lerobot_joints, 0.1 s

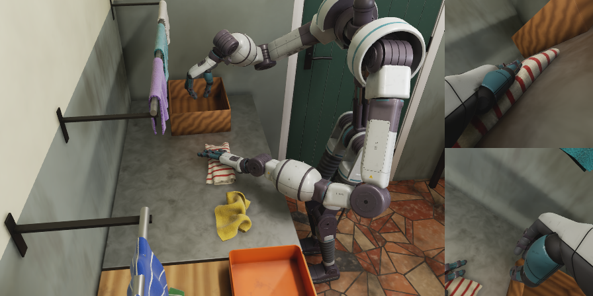R joints 47 37 -38 122 31 -98 48, 626 -143 1084, 0 0 -100, 100 0 0, 25, tips 21 35 153, 30 80 155, 6 81 155. L joints 13 34 -43 106 15 -25 16, 549 27 764, 34 -26 -90, -72 55 -43, 35, tips 73 -128 91, 38 -177 120, 6 -190 125. Torso joints 566. Base. Camera 666 1351 1913, -7 -79 -60, -100 10 -1
{"right_j1.pos": 47.5, "right_j2.pos": 36.8, "right_j3.pos": -38.0, "right_j4.pos": 121.8, "right_j5.pos": 30.6, "right_j6.pos": -98.2, "right_j7.pos": 47.9, "right_grip.pos": 21, "right_thumb_x.pos": 21.3, "right_thumb_y.pos": 35.2, "right_thumb_z.pos": 153.2, "right_index_x.pos": 29.7, "right_index_y.pos": 80.3, "right_index_z.pos": 154.8, "right_middle_x.pos": 5.6, "right_middle_y.pos": 80.5, "right_middle_z.pos": 154.5, "left_j1.pos": 13.5, "left_j2.pos": 33.8, "left_j3.pos": -42.6, "left_j4.pos": 105.9, "left_j5.pos": 15.1, "left_j6.pos": -25.2, "left_j7.pos": 15.7, "left_grip.pos": 30, "left_thumb_x.pos": 73.3, "left_thumb_y.pos": -127.7, "left_thumb_z.pos": 91.3, "left_index_x.pos": 37.5, "left_index_y.pos": -177.5, "left_index_z.pos": 119.5, "left_middle_x.pos": 6.2, "left_middle_y.pos": -189.7, "left_middle_z.pos": 125.4, "t1.pos": 566.2, "forward.pos": 0.0, "left.pos": 0.0, "turn_left.pos": 0.0}

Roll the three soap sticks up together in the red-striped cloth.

{"right_j1.pos": 47.5, "right_j2.pos": 36.8, "right_j3.pos": -38.0, "right_j4.pos": 121.8, "right_j5.pos": 30.6, "right_j6.pos": -98.2, "right_j7.pos": 47.9, "right_grip.pos": 21, "right_thumb_x.pos": 21.0, "right_thumb_y.pos": 34.4, "right_thumb_z.pos": 153.1, "right_index_x.pos": 29.5, "right_index_y.pos": 80.9, "right_index_z.pos": 154.9, "right_middle_x.pos": 5.7, "right_middle_y.pos": 80.4, "right_middle_z.pos": 155.0, "left_j1.pos": 11.6, "left_j2.pos": 33.8, "left_j3.pos": -41.8, "left_j4.pos": 107.2, "left_j5.pos": 13.8, "left_j6.pos": -25.2, "left_j7.pos": 15.8, "left_grip.pos": 30, "left_thumb_x.pos": 73.3, "left_thumb_y.pos": -128.0, "left_thumb_z.pos": 92.4, "left_index_x.pos": 37.5, "left_index_y.pos": -177.5, "left_index_z.pos": 119.5, "left_middle_x.pos": 6.2, "left_middle_y.pos": -189.6, "left_middle_z.pos": 125.5, "t1.pos": 566.2, "forward.pos": 0.2, "left.pos": 0.0, "turn_left.pos": 0.0}
